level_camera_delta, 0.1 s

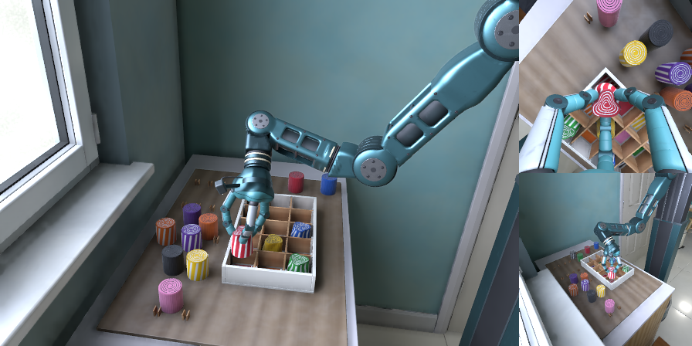R -23 576 807, -20 97 -16, -15 13 98, 31, tips 0 -22 152, 21 12 153, -22 12 153. Base. Camera 707, 1 46 89, 100 -3 0

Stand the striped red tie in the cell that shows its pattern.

R498507499500500500497t500501500i499500500m502499499 B500500500
